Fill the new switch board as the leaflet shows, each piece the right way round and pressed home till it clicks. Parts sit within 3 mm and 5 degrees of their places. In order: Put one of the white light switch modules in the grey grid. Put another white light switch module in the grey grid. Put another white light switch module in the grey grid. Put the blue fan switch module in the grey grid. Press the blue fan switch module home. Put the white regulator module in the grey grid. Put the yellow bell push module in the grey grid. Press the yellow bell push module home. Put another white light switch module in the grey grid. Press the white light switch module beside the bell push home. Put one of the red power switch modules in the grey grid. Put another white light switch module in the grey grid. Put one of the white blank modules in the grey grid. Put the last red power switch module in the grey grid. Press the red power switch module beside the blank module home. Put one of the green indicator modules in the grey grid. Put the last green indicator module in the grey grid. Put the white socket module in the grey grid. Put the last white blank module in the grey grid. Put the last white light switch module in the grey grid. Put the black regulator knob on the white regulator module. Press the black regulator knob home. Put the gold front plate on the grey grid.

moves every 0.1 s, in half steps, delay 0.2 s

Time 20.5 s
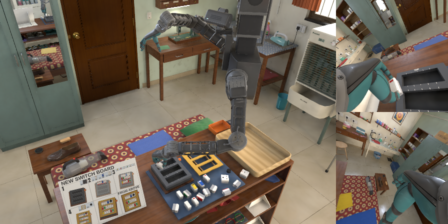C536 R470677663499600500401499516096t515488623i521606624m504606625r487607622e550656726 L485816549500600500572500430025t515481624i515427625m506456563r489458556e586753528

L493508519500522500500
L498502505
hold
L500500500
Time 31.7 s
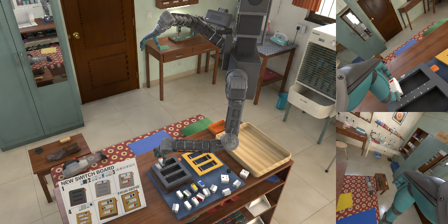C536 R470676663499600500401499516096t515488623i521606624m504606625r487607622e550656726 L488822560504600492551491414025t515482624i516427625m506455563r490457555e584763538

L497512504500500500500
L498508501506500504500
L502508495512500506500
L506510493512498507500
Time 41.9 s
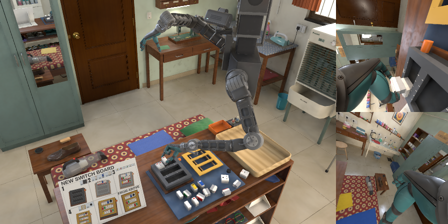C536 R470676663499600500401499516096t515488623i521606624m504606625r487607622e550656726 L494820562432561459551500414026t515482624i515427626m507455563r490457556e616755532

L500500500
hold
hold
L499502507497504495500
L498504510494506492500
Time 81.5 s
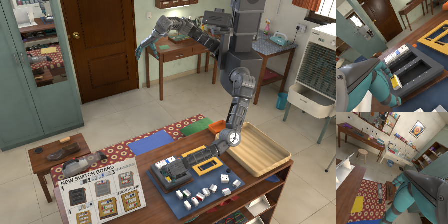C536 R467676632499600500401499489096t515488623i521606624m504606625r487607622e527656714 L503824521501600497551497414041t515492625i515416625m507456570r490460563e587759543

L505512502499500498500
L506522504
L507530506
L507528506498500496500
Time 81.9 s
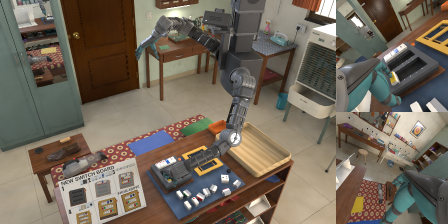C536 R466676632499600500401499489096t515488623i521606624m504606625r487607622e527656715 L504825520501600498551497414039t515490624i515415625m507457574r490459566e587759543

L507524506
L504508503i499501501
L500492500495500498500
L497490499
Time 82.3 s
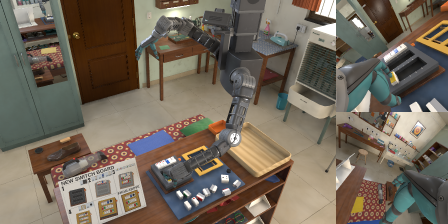C536 R466676632499600499401499489096t515488623i521606624m504606625r487607622e527656715 L504826520501600499551499414039t515490624i515416625m507457574r490459566e586759543

L496492497
hold
hold
L508486494
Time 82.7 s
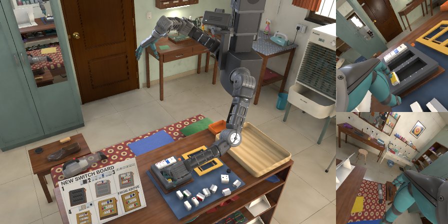C536 R467676632499600500401499489096t515488623i521606624m504606625r487607622e527656714 L504825520501600497551497414038t515490624i515417626m507457574r490459566e587759542

L524472484
L552480464501498502500
L578498445503500501500
L594512436503500501500
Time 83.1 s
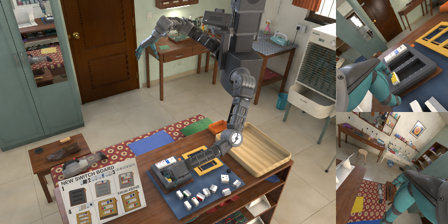C536 R466676632499600500401499489096t515488623i521606624m504606625r487607622e527656714 L506821519502600497551496414038t515490624i515417626m507457574r490459566e589759541

L594518433504500503500
L592528437
L584532443503500501500
L562530458
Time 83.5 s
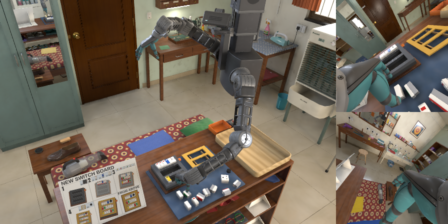C536 R467676632499600500401499489096t515488623i521606624m504606625r487607622e527656715 L523823506500600499551499414038t515490624i515417626m507457574r490459566e601757537

L540526472
L520516486
hold
hold
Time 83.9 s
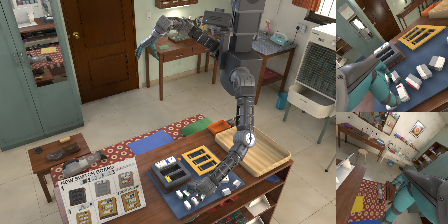C536 R467676632499600500401499489096t515488623i521606624m504606625r487607622e527656715 L538829496500600500551500414038t515490624i515417626m507457574r490459566e605756535

hold
hold
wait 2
L500526500499502498500
L500548500498502496500
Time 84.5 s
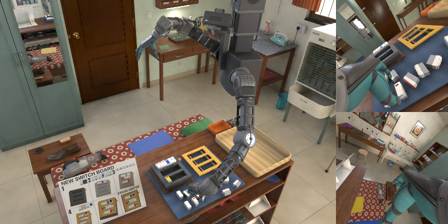C536 R467676632499600500401499489096t515488623i521606624m504606625r487607622e527656714 L538829496500600500551500414038t515490624i515417626m507457574r490459566e605756535

L498546501
L498530501497500499500
L499514498
hold
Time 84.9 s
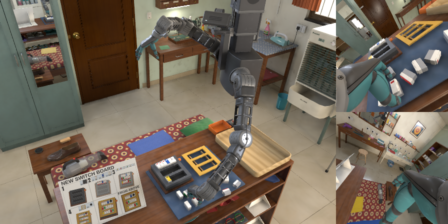C536 R467676632499600500401499489096t515488623i521606624m504606625r487607622e527656714 L538837496501600499551499414038t515490624i515417626m507457574r490459566e600756535

hold
L500500500
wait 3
Lt500489500i500511500
hold
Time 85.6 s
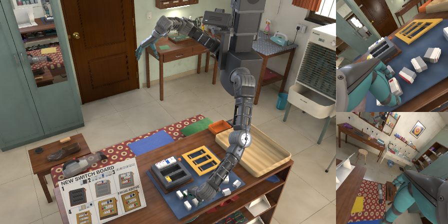C536 R467676632499600500401499489096t515488623i521606624m504606625r487607622e527656714 L538839496502600498551498414038t515490624i515417626m507457574r490459566e599756536

Lt500489500i500512500
Lt500502500i500503500
Lt501495499i502509498m500500499r500500499
Lt501487497i502516496m500500497r500500497
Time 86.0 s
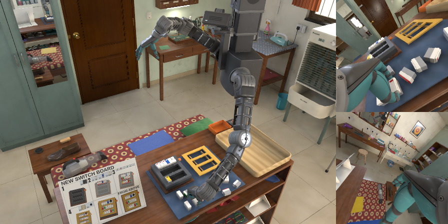C536 R467676632499600500401499489096t515488623i521606624m504606625r487607622e527656715 L538838496502600498550498414026t515482625i514425626m507457574r490459566e599756536

Lt501479496i502520495
Li502518495m500500497r500500497
L500488500t502478496i503520495m500500497r500500497
L498466501m500500497
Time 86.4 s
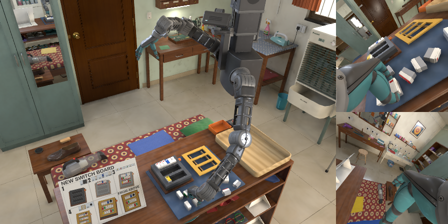C536 R467676632499600500401499489096t515488623i521606624m504606625r487607622e527656715 L538839496502600498550498414025t515483624i515428625m507457571r490459563e599756536

L488448512m500500497r500500497
L465438534
L443442558m500500497r500499497
L430450571503500501500
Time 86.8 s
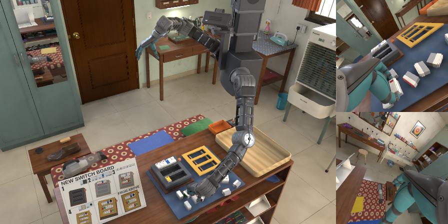C536 R467677632499600500401499489096t515488623i521606624m504606625r487607622e527656714 L535829499502600498550497414025t515482624i515428625m507457567r490459559e604756536

L424460578m500500497r500499498
L420468580
L420478580503498501500
L424486578m500499499r499499499
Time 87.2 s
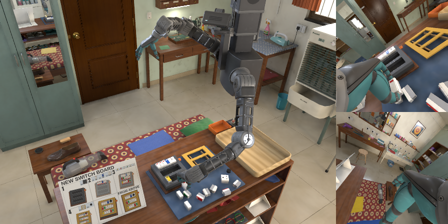C536 R467676632499600500401499489096t515488623i521606624m504606625r487607622e527656714 L521821513501600499550498414025t515482624i515428625m507457564r490458557e603759538

L436494566501500502500
L453500546
L473502528501500502500
L490502511
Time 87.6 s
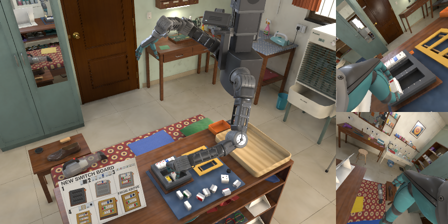C536 R467676632499600500401499489096t515488623i521606624m504606625r487607622e527656714 L505818529501600499551499414025t515482624i515428625m507456563r489457556e594762543

hold
hold
hold
hold
hold
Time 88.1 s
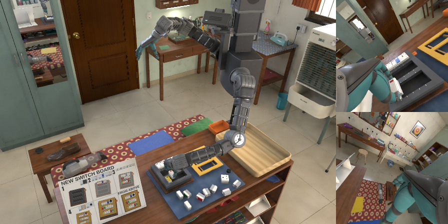C536 R467676632499600500401499489096t515488623i521606624m504606625r487607622e527656714 L504819531500600500551500414025t515482624i515428625m507456563r489457556e594762544

hold
L500506504494500496500
L497510508486498493500
L497516508486498493500
L498520505488500493500
L499522503490500494500
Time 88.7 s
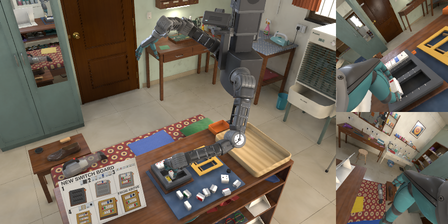C536 R467676632499600500401499489096t515488623i521606624m504606625r487607622e527656715 L504820531502600495552494414025t515482624i515428625m507456563r489457556e594763544

L496520502
L497516504497500499500
L497510504500500500500
L498508501506500504500
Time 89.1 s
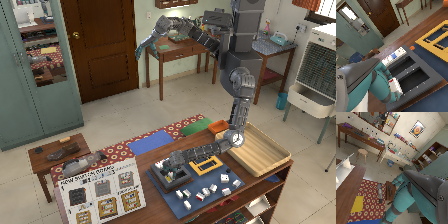C536 R467676632499600500401499489096t515488623i521606624m504606625r487607622e527656714 L504825532506599488551487415025t515482624i515428625m507456563r489457556e592763545

L500508496511500508500
L504510494512500507500
L506512495512500506500
hold
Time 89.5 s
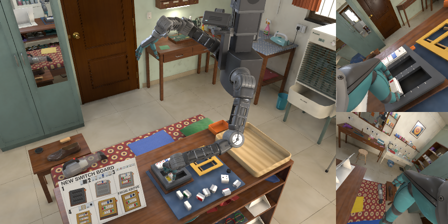C536 R467676632499600500401499489096t515488623i521606624m504606625r487607622e527656714 L503826532504600492552491415025t515482624i515428625m507456563r489457556e592763545

hold
hold
L503514501499498498500t504469491i504529491m500499500
L504520500t504462487i505535486
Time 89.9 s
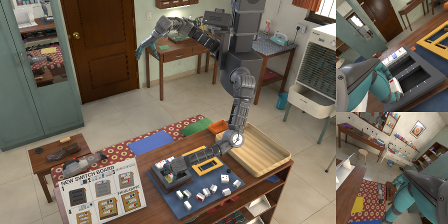C536 R466676632499600500401499489096t515488623i521606624m504606625r487607622e527656715 L504827531501600497552497414025t515482624i515428625m507456563r489457556e592763546

L504526500499498498500t504461486i505537485
L505526502501498497500
L506528504t504462487i506538485
L505526502499498498500
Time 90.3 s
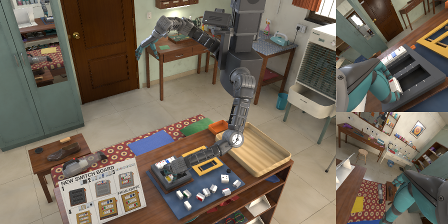C536 R467676632499600500401499489096t515488623i521606624m504606625r487607622e527656715 L504829531502600497553497415025t515481624i514428625m507455563r489457556e592764546

hold
hold
L505518502499500498500
L503508501497502499500
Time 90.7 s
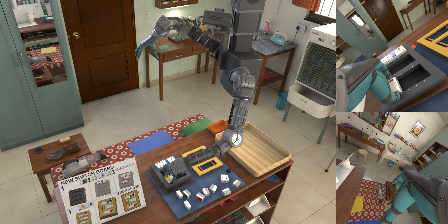C536 R466676632499600500401499489096t515488623i521606624m504606625r487607622e527656715 L504830531501600498553498416025t516482624i515428625m507455563r489457556e592764546

hold
L503508501
hold
hold
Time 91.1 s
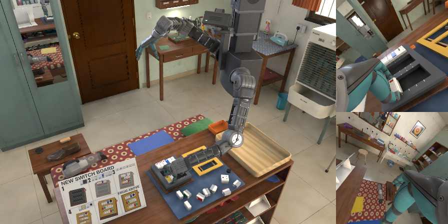C536 R467677632499600500401499489096t515488623i521606624m504606625r487607622e527656715 L504829531501600497553497415025t516482624i515428625m507455563r489457556e591764546

L502506499t501480496i503520495
L502502499t501500500i500501500
L503492501t500502500i500498500
L504480498t500504500i500496500
L506472493t500509500i500491500m500501503r500501502
L508474485t499508500i500488500m500501507r501502506
